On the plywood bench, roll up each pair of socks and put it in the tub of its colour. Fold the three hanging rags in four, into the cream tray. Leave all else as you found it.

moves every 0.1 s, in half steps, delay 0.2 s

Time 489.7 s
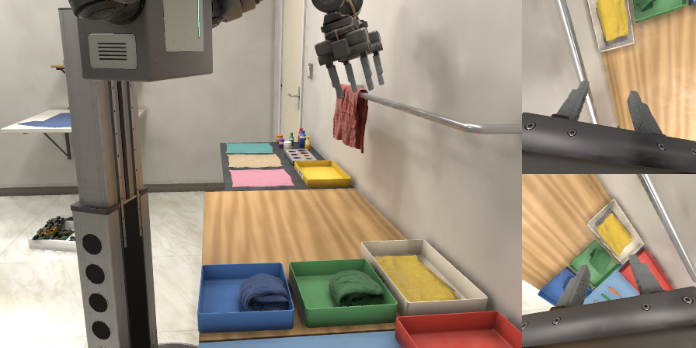C516 R554528502533595499589469467058e506444450 L570528539527595483411531533058e546446608

hold
hold
hold
hold
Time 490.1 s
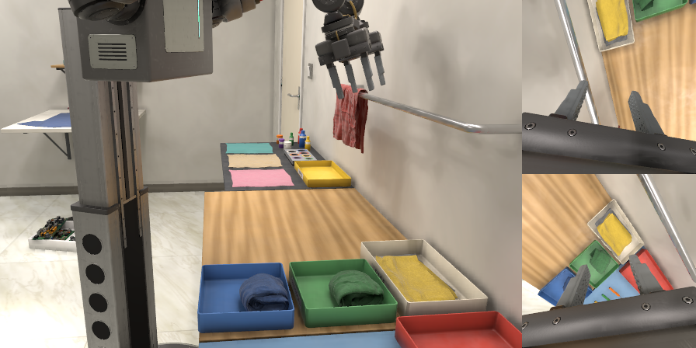C516 R554528501533595499589469467058e506444450 L570528538527595483411531533061e546446608

B500500501
B500500507
B500500518
B500500532
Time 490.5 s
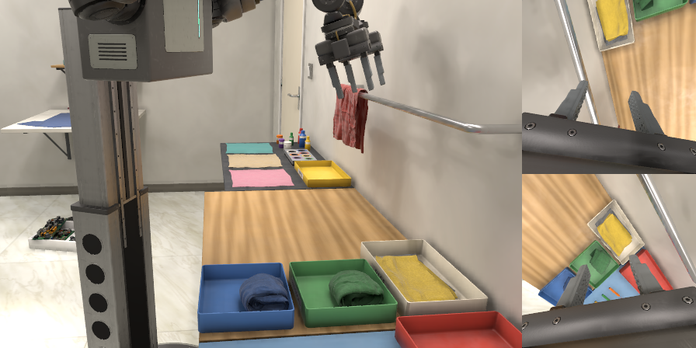C516 R554528502533595500589469467058e507444450 L570528539527595484411531533061e545446609

L499498508 B500500545
R501500508 B500500557
L499500508 B500500566
R500500504 B500500573
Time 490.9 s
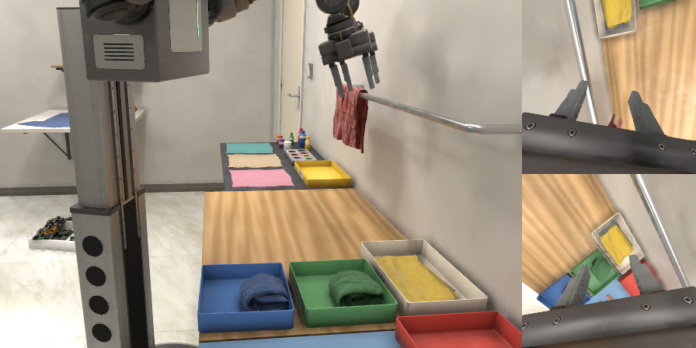C516 R558528518532595504593469478058e517444461 L569528557529595487407531522061e536446623

R498498502 L498500502 B500500576
B500500579
B500500579
B500500574
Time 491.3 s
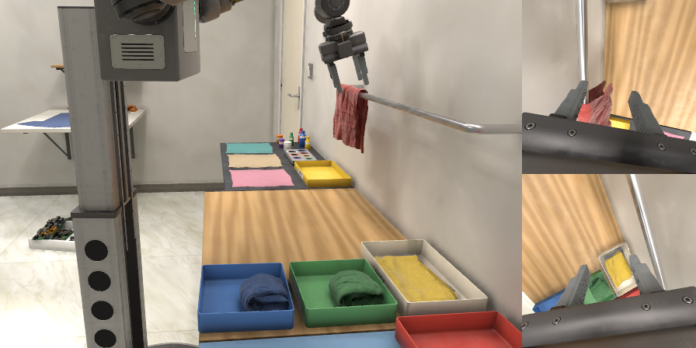C516 R560528545531595510595469496058e529444478 L563528585531595492405531504061e522446641

B500500568
B500500562
B500500553
L500498496 B500500540
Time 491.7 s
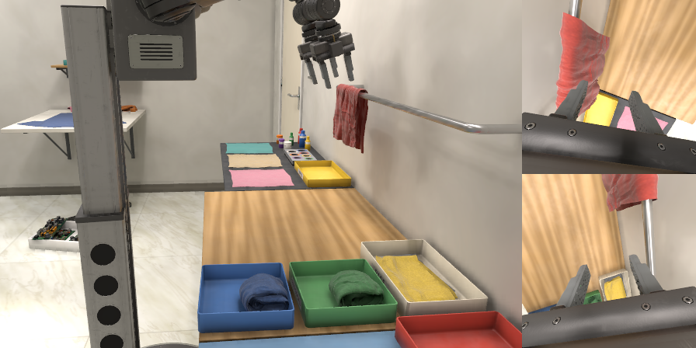C516 R555528577528595516593469518058e542444508 L549528617532595500407531481061e492446664

R500500496 B500500527
R503500494 L503500494 B500500514
hold
R503500494 L505500494
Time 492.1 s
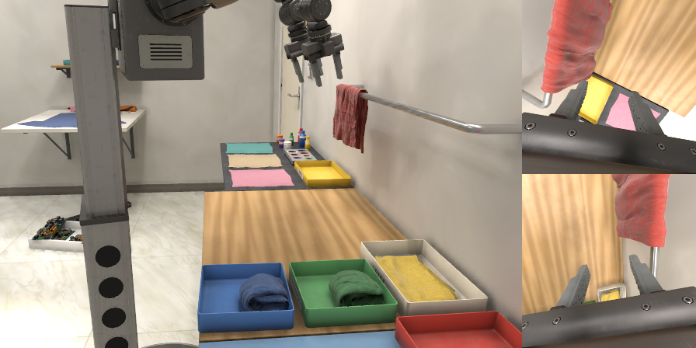C516 R551528589527595519591469527058e544444519 L542528628532595502409531473061e481446669

L502498496
hold
hold
hold
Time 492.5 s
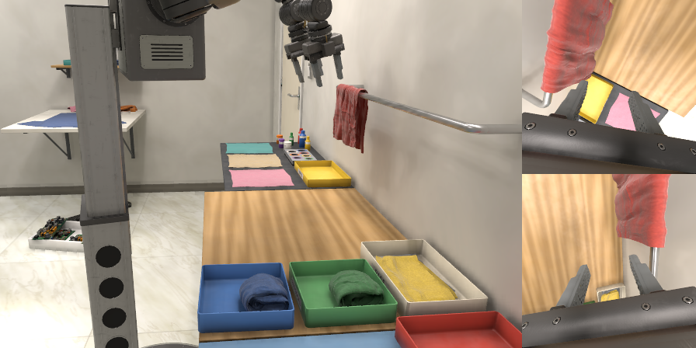C516 R552528588526595519591469526058e544444518 L542528627531595503409531473061e482446669

hold
hold
R508494503500502500503 L510492503500502500500
R515486508500504500500 L521486512500504500500
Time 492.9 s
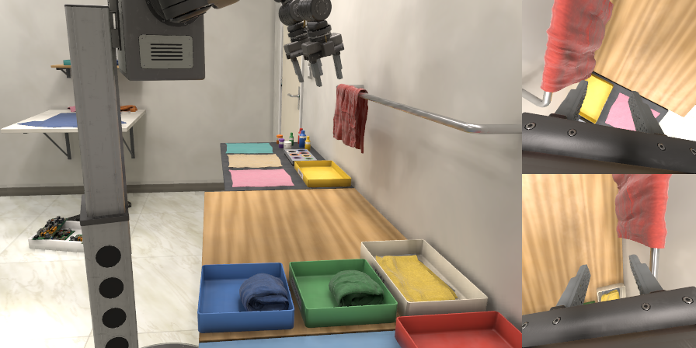C516 R551528588527595519591469526058e544444518 L542528627531595502409531473061e482446669

R527476515500506502500 L534476521500506502500
R536472520500506502504 L543474530500508502503
R544474522500508502500 L553474533500508502500
R548480521502510502500 L557480534500508502500
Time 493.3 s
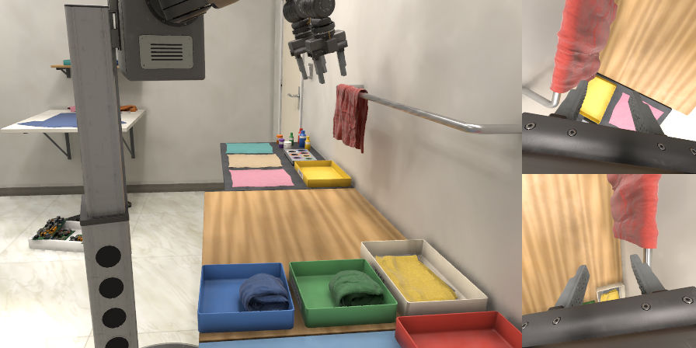C516 R556525590526595518592470523063e543443520 L548524631531595501408530477061e482445668

R548486521502510502500 L559486534502510502500
R548492523502510502500 L559492536502510502500
R548496525500510502500 L559496536502510502500
R548498525500510502500 L555498535500508502500
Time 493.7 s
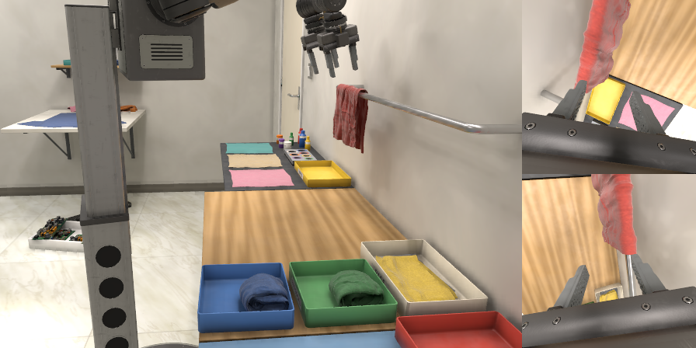C516 R565521595526595517594471517063e542443524 L559521637529596500406528483064e485445664

R542498522500508500500 L547498531500508500500
R531498515500506500500 L536498524500506500500
R517498508 L519498512
hold
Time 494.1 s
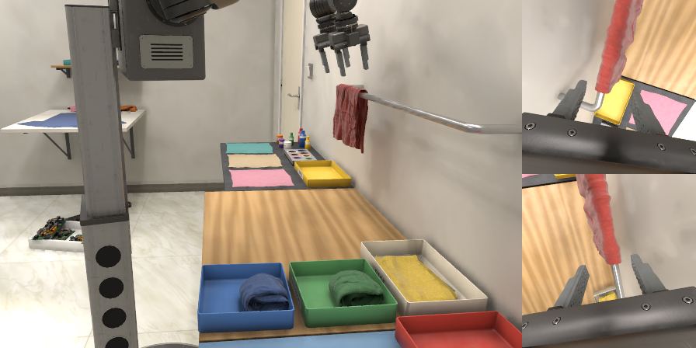C516 R573521599525595515595473512063e539446530 L568521644528596498405527488064e490446659

hold
hold
L500500500
R502506500 L502506500
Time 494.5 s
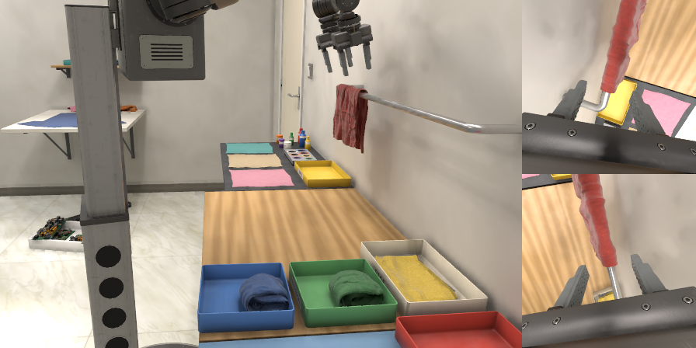C516 R574521599526595515595472512063e539446531 L569521644528596498405527488064e490447659

R504518500 L504518500
R506534501 L508534501e506516499
R510548503 L512550501e510526497
R512558503502500500500 L514558501e513530495
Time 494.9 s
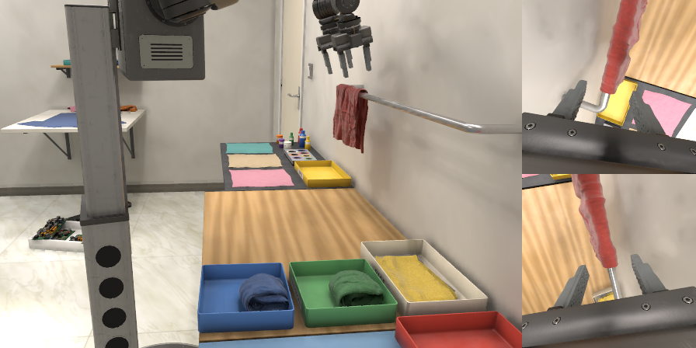C516 R574524599526595515595472512063e540448531 L570524644528596498405527488064e491448658

R514562503 L514562501
R514556503 L512556501
R510544503 L510544501
R506528501 L504528502502500498500
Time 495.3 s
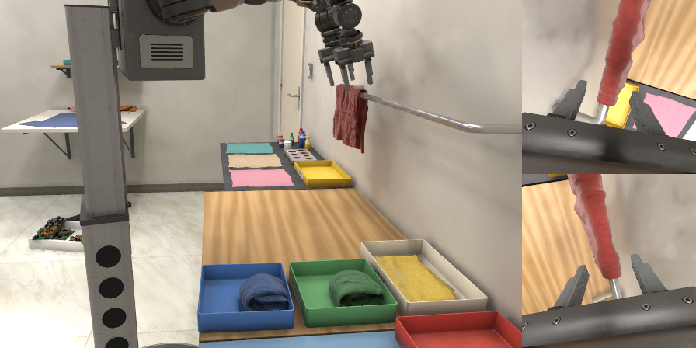C516 R577535600525595516596473511063e541455532 L572536644528596498404527488064e494455657

L500514500
hold
hold
R498500500500500500477 L500498500500500500476
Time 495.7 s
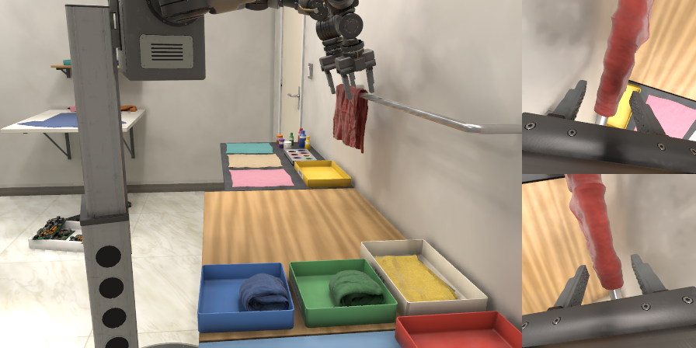C516 R578539600526595516595472512063e542458532 L573539644528596499405528488064e494457657

R500500500
hold
hold
hold
